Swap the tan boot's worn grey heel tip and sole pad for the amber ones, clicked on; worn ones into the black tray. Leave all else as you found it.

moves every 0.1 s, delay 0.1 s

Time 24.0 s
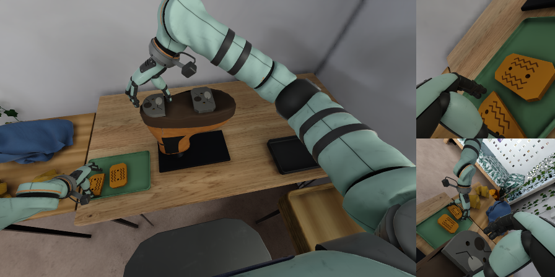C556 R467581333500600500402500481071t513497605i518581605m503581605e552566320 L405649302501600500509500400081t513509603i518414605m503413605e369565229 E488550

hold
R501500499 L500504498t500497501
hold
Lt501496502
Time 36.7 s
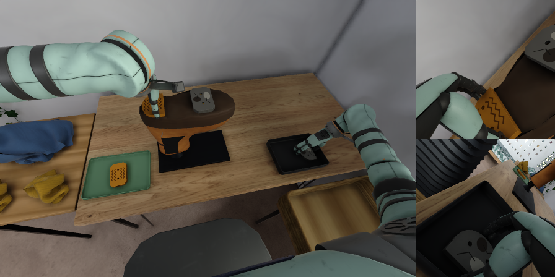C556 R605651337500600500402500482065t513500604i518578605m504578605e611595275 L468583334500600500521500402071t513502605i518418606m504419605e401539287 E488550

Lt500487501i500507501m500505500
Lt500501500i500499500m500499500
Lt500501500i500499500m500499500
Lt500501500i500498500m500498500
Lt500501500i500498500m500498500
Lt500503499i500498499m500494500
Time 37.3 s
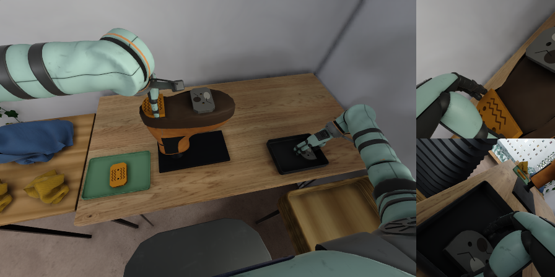C556 R605651337500600500402500482065t513500604i518578605m504578605e611595275 L468582334500600500521500402077t513506604i518416606m504417605e401538287 E488550

Lt500504499i500497499
Li500497499
hold
Li500499500
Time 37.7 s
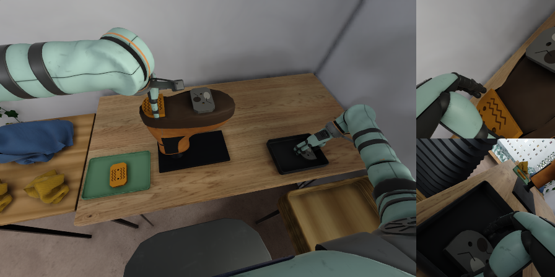C556 R605651337500600500402500482065t513500604i518578605m504578605e611595275 L468582334500600500521500402081t513509604i518413605m503412605e401538287 E488550

Li500499500
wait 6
R499491499 L499492498e500500500
R499483499 L498483498
R499471499 L492472495500503500500
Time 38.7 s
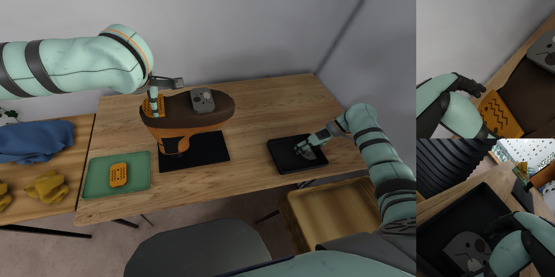C556 R604648337500600500402500482065t513500604i518578605m504578605e611594274 L468580334500600500521500402081t513510603i518411604m503411605e401538287 E488550

R498459499t500498500i500502500m499502500 L485466491500507500500t500493501i500503501m500503500
R491453498t500497500i500503500m499503500 L476476487500512500500t500492501i500505501m500506500
R484452498i500503500 L469491483500516500500
R479452500m500501500 L467503483500518500500i500504500m500506500
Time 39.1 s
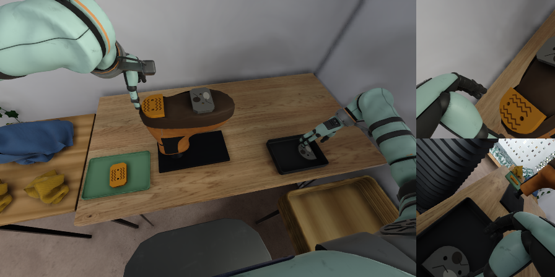C556 R602631337501600500402500482070t513498604i518580605m503580605e617588272 L460569330500600500507500400075t513503604i518416606m504415605e393534281 E488550

R477452500e508481505 L468510484500518500500t500496500i500501500m500501500e468525467
R476454500 L472514486500518500500t500489501i500506501m500504500
R474455500 L475517487500518500500t500501500i500502500m500502500
R471457500 L476520487500518500500t500503500
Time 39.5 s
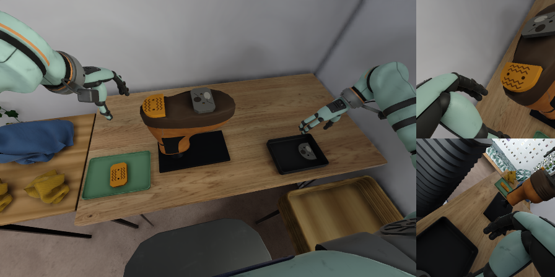C556 R592611337501600500402501482071t513497604i518581605m503581605e623578273 L447575323500600501479501402064t513496605i518420606m504419605e379543266 E488550

R469459500500499501500 L477523487500518500500
R467460500 L479526488500518500500
R464462500e495486518 L480529490500518501500
R462465500e492489521 L482532491500518501500
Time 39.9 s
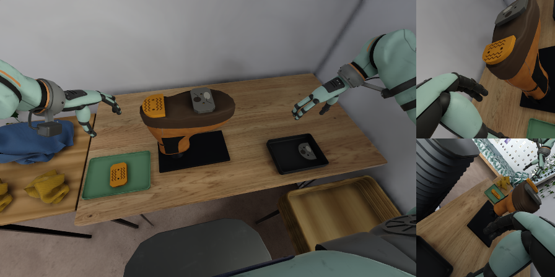C556 R580595338501600500402501481071t513497604i518581605m503581605e624569278 L438584319500600501456501410068t513501605i518420606m504420605e371551251 E488550

R460468501e490489522 L483534491500518500500
R458471501e486491525 L484535491500518500500
R456473500e483493527 L485537491500518501500
R454477500e480494528 L487539492500518501500
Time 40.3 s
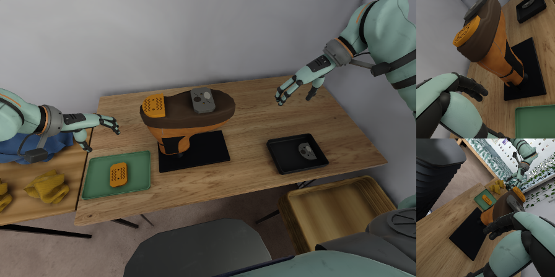C556 R560580338501600500402501481071t513497604i518581605m503581605e619563288 L430602315500600500430501428068t513501605i518420606m504420605e369558241 E488550

R453480501e476497529 L488540493500518500500
R452483501e472499529 L488542493500518500500
R451486501e469500529 L489543494500518501500
R450489501e466500528 L491542494500517501500
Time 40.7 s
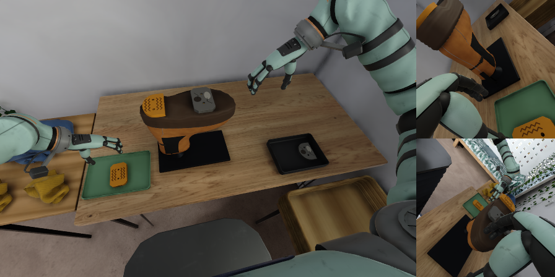C556 R539572339501600500402501481071t513497604i518581605m503581605e609561301 L425621312501600500413501450068t513501605i518420606m504420605e370568238 E488550

R450492501e464501526 L492538495500515501500
R450494500e462501524 L494527496501511501500
R450496500e460502522 L497516497501507500500
R452498500 L499506498
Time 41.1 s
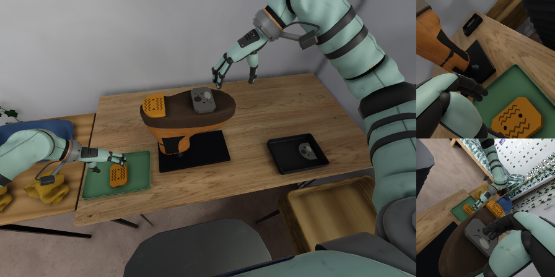C556 R516569339501600499402501481071t513497604i518581605m503581605e594560312 L422636310500600500405500469068t513501605i518420606m504420605e374577238 E488550

R457499501 L500500499500501501500
R469499501
R481500500 L501498499
R492500499
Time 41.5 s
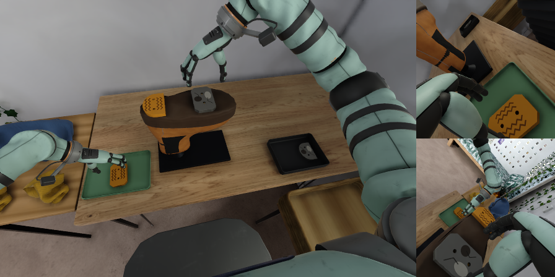C556 R500568340501600499402500481071t513497604i518581605m503581605e580559318 L421637310500600500404500471068t513501605i518420606m504420605e375578239 E488550

R499499499
hold
hold
R501499499500499500500
hold
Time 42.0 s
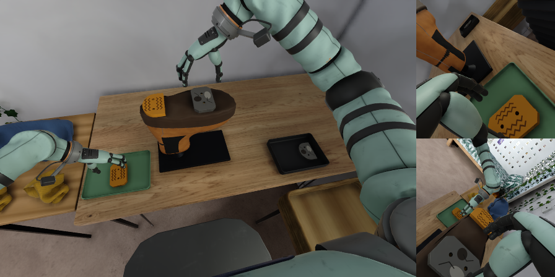C556 R499568340500600500402500481071t513497604i518581605m503581605e578559319 L421637310500600500404500470068t513501605i518420606m504420605e374578239 E488550

hold
L502498500
hold
hold
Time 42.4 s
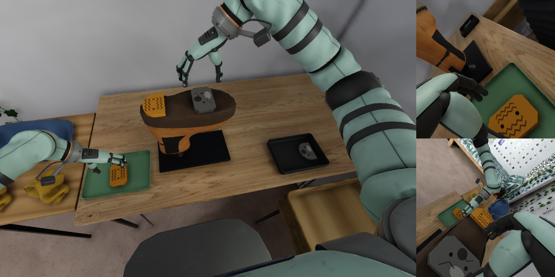C556 R499568340500600500402500480071t513497604i518581605m503581605e578559319 L421637310500600500404500470068t513501605i518420606m504420605e374578239 E488550

hold
R501503499 L502506499500501500500
R502509500 L503514499
R503517500 L504521500500501500500
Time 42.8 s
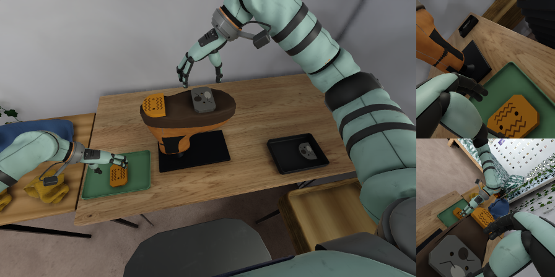C556 R499570340500600500402500480071t513497604i518581605m503581605e578560319 L422639310500600500404500471068t513501605i518420606m504420605e375579239 E488550

R503522500 L504525500500502500500
R502521500 L502520499
R501516499e499516495 L501512499t500498500i500502500m500503500
R501511498 Lt500492500i500507500m500509500
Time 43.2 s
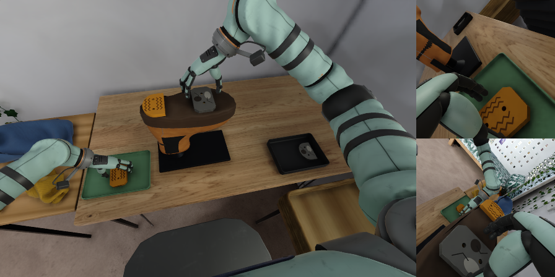C556 R499579340500600500402500480071t513497604i518581605m503581605e579566317 L423649310500600500404500473068t513501605i518420606m504420605e378585240 E488550

R501507498 L501500499t500489500i500511500m500512500
R501504499 L501499499t500489500i500511500m500512500
Lt500502500m500499500
Lt500491500i500502500m500501500
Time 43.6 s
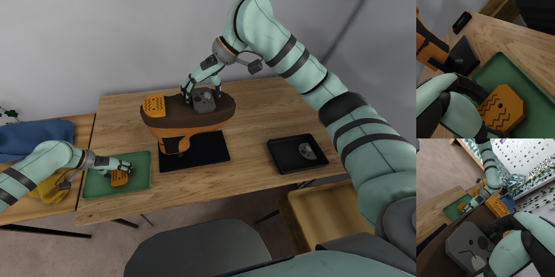C556 R499583340500600500402500480071t513497604i518581605m503581605e579570316 L423650311500600500404500473054t513495605i518429606m504429605e379586240 E488550

Rt500505500i500498500m500497500 Lt501480498i500507499m500504499
Rt500510500i500492500m500492500 Lt502471496i499512499m500508499
Rt500514500i500488500m500488500 Lt501475497i499514499
R501498499t500513500i500489500m500488500 Lt501475496i499517498m500512498
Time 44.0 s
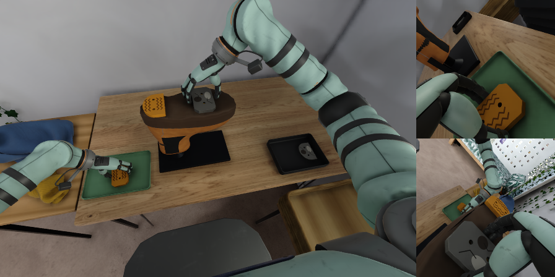C556 R499583340500600500402500480059t513504604i518576605m503576605e579570316 L423650311500600500404500473051t513492605i518428605m503428605e379586240 E488550

Rt500501500i500501500m500498500 Li500518498
Rt501522498i499488500m500494499
Rt503542489i499474496m500487497
Rt506554477i499464490m501480495
Ri499464490
